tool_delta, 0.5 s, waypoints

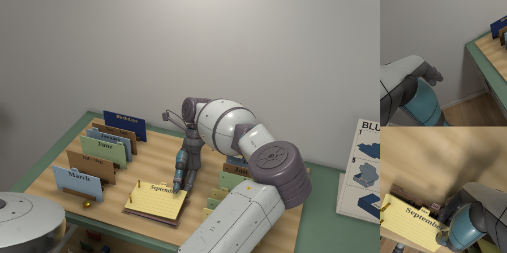R -31 921 891, -31 40 -87, 23 91 33, 13, tips 21 41 153, 33 75 154, 9 75 154. L -710 742 991, 0 100 0, -21 0 -98, 119, tips 21 13 152, 30 -130 154, 6 -130 154. Base. Camera 985, 0 61 80, 100 -1 0

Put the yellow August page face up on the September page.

R487486482457504492501t500500500i500500500m500500500 L501500500500500500500 B500500500
